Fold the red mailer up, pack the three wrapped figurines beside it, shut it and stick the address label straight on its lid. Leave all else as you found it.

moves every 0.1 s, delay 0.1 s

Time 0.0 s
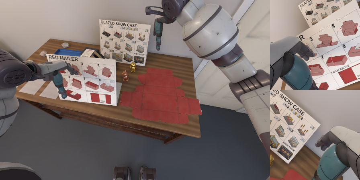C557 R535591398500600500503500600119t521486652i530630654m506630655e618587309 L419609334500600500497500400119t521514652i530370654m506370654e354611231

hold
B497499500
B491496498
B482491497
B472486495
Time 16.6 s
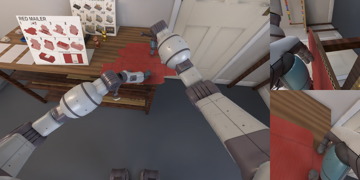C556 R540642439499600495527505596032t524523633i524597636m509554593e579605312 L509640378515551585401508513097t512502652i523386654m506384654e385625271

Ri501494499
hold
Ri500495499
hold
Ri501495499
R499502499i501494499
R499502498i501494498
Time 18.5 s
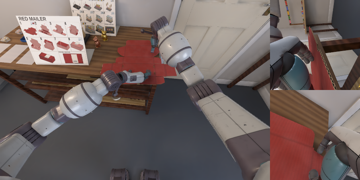C556 R540636438498600495527505596031t525523633i524595635m509554593e580604313 L509640378516551585401508513097t512502652i523386654m506384654e385625271

R498492496500499500500i502487496
R499495496501499500500i502486496
R499497495502499500500
R498497495503499500500i502486496
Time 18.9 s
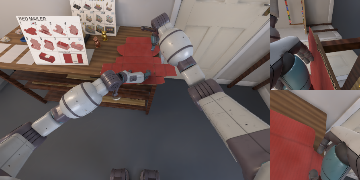C556 R540631438499600497527503596031t524523633i524594635m509554593e582604312 L509640378516551585401508514097t512502652i523385654m506384654e385625271

R498497496503500500500
R498497495503500500500i502486496
R498496495503499500500i502486496
R499496494503499500500
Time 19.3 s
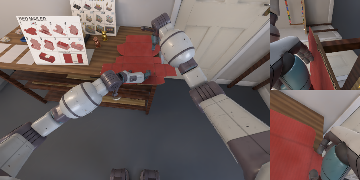C556 R540628436499600503527498596030t524523633i524593635m509554593e584606310 L509640378516551585401508514097t512502652i524385654m506384654e385625271

R499496494503499500500
R499497494502499500500
R498497494502499500500
R499498495502500500500i502487496
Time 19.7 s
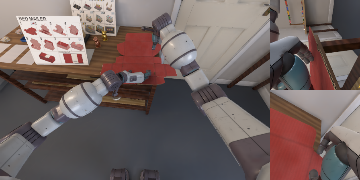C556 R541625435499600508527493596029t524523633i525592635m509554593e587608308 L509640378516551585401508514097t512502652i524385654m506384654e385625271

R498500496i502488496
R498503498
Ri501492497
Ri501493498
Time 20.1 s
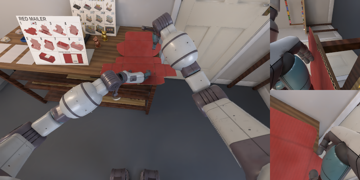C556 R541624434499600510528491596027t524523633i525588634m509554593e587609308 L509640378516551585401508514097t512502652i524385654m506384654e385625271

Ri501494498
R498504503i501495499
R499505508i500496499
R501506514498498500500i499500500
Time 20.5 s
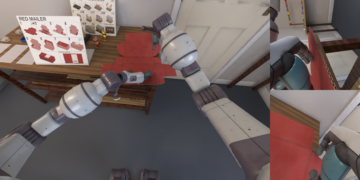C556 R540624435499600509527491596025t524523633i526584633m509554593e586608308 L509640378516551585401508514097t512502652i524385654m506384654e385625271

R503509518496498501500i499507502
R503515517491497501500i499508502
R501521512487496501500
R501524509485495502500
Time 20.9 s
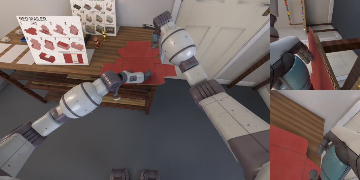C556 R541630441498600496523504597029t524523633i525592635m509554593e581602314 L509640378516551585401508514097t512502652i524385654m506384654e385625271

R501526506485493503500
R502524504489493504500
R502521503494494505500
R502515499497496504500
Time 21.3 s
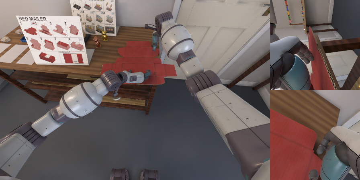C556 R542639441493598479512522597029t524523633i525592635m509554593e577596319 L509640378516551585401508513097t512502652i524385654m506384654e385625271

R501507495
R501502491
R501501489499500500500
R500498490496499500500
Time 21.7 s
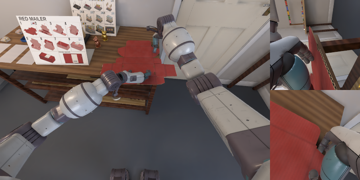C556 R542640437492597478510523597030t524523633i525593635m509554593e579600317 L509640378516551585401508514097t512502652i524385654m506384654e385625271

R499493494493498500500
R498488496491498500500i500498500
R498485496491498501500
R499484496492497503500
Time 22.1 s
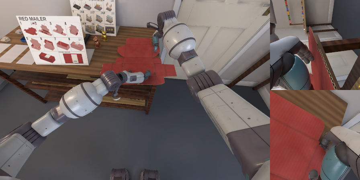C556 R541635434492594467508533594031t525523633i524595636m509555593e577594320 L509640378516551585401508514097t512502652i524385654m506384654e385625271

R499483496493497504500m500500499
R499481494494496505500i500496499
R498476491495494507500i501495499
R498472486495491509500e510492502
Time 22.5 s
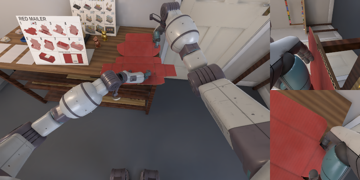C556 R541625431488590459499541591031t525523633i524595636m509554592e578590322 L509640378516551585401508514097t512502652i524385654m506384654e385625271

R497469483495486511500i501494498
R497470481496481511500i501493498m500500501
R497475481498478510500i501493498m500500502
R497481482501477508500i501494498
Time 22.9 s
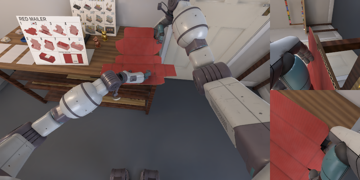C556 R540612422486587452471543585029t525523633i524592635m509554592e582588322 L509640378516551585401508513097t512502652i524385654m506384654e385625271

R499486483502476506500
R500490485503476505500i500498499m499500501
R500492488504477505500
R500494489504477505500i499500500
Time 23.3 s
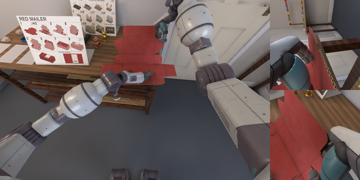C556 R540607415497589454439534572028t524523633i525589634m508554594e585588321 L509640378516551585401508513097t512502652i524385654m506384654e385625271

R501495489505477505500m500500499
R501497489506477505500i500501500
R502498490506477505500i500501500e513497498
R502499490506478505500e517494498
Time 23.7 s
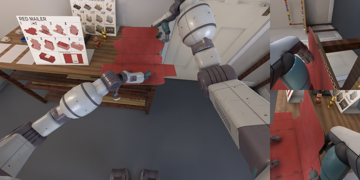C556 R541604410505593464416524549029t524523633i525591634m508554593e588588320 L509640378516551585401508513097t512502652i524385654m506384654e385625271

R502499489506478504500i500501501e519493497
R501500488506477504500e517493497
R501501488505477505500e517492498
R501503486505478505500e517495496
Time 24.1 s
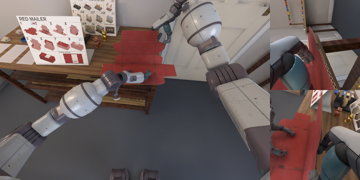C556 R541604405510597476403514519029t525523633i524592635m508554593e596585319 L509640378516551585401508513097t512502652i524385654m506384654e385625271

R501508483506479504500e521498492
R500518480507482503500i499500500e522506487
R500531478507487502500t497501500e521519480 L501513502
R500542479508492502500
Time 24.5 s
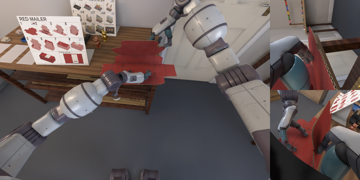C556 R541609397511599491401510495029t529524633i524593635m508554593e605588314 L509640378516551585401508513097t512502652i524385654m506384654e385625272

R501545481510496501500t494500501i500499500
R500537482510499500500t494500500i499500500
R500527484508500500500i500501500
R500516490505500500500t496501499
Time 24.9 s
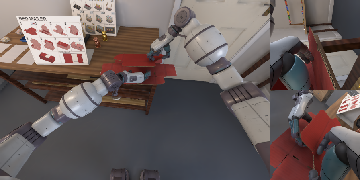C556 R541623389511599506401511494030t523523634i525592635m508554593e614599301 L509640378516551585401508513097t512502652i524385654m506384654e385625271

R500508497502499500500
hold
Rt502500500
Rt503500500i499501501
